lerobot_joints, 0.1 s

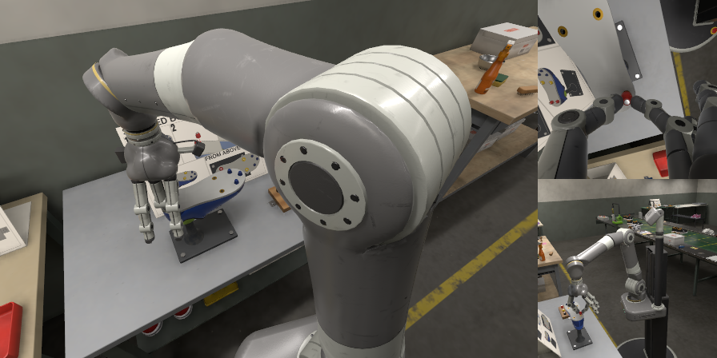R joints -32 7 2 101 -25 86 -162, 453 266 229, 0 0 -100, -99 15 0, 9, tips 0 -18 175, 30 100 174, 0 14 178, -30 100 174. Torso joints 603. Base. Head -14 46. Camera 18 137 694, 68 -17 -72, -24 -97 0
{"j1.pos": -31.9, "j2.pos": 7.1, "j3.pos": 2.4, "j4.pos": 100.7, "j5.pos": -25.2, "j6.pos": 85.6, "j7.pos": -161.9, "grip.pos": 6, "thumb_x.pos": 0.0, "thumb_y.pos": -18.0, "thumb_z.pos": 175.2, "index_x.pos": 30.3, "index_y.pos": 100.0, "index_z.pos": 174.0, "middle_x.pos": 0.0, "middle_y.pos": 14.3, "middle_z.pos": 177.6, "ring_x.pos": -30.3, "ring_y.pos": 100.4, "ring_z.pos": 174.2, "t1.pos": 603.0, "forward.pos": 0.0, "left.pos": 0.0, "turn_left.pos": 0.0, "pan.pos": -14.0, "tilt.pos": 45.8}

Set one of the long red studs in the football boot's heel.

{"j1.pos": -31.9, "j2.pos": 7.2, "j3.pos": 2.4, "j4.pos": 101.0, "j5.pos": -25.0, "j6.pos": 85.0, "j7.pos": -161.5, "grip.pos": 0, "thumb_x.pos": 0.0, "thumb_y.pos": -14.6, "thumb_z.pos": 173.6, "index_x.pos": 30.3, "index_y.pos": 100.5, "index_z.pos": 173.7, "middle_x.pos": 0.0, "middle_y.pos": 8.2, "middle_z.pos": 175.3, "ring_x.pos": -30.3, "ring_y.pos": 101.1, "ring_z.pos": 173.7, "t1.pos": 603.1, "forward.pos": 0.0, "left.pos": 0.0, "turn_left.pos": 0.0, "pan.pos": -14.0, "tilt.pos": 45.8}
